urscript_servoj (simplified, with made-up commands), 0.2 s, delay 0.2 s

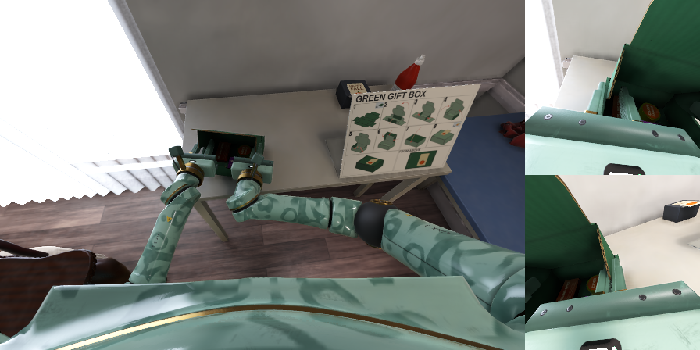R joints 44 5 -85 82 -10 -105 129, 533 4 89, 97 -16 -20, -16 -99 0, 2. L joints 3 5 -13 103 -11 -21 26, 555 169 87, 97 -12 -20, -13 -99 0, 25. Torso joints 295. Base. Camera 150 -1 583, 50 -1 -87, -2 -100 0
right: servoj([0.7731, 0.0788, -1.4838, 1.4335, -0.1787, -1.8264, 2.2574])
right: rq_move(251)
left: servoj([0.0483, 0.0834, -0.2228, 1.7926, -0.1950, -0.3716, 0.4482])
left: rq_move(196)
set_torso([0.295])
set_base([0.000, 0.000, 0.0000])

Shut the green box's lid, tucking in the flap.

right: servoj([0.7708, 0.0792, -1.4792, 1.4353, -0.1708, -1.8265, 2.2554])
right: rq_move(255)
left: servoj([-0.1306, 0.1357, -0.2065, 1.9571, -0.1894, -0.3494, 0.4440])
left: rq_move(189)
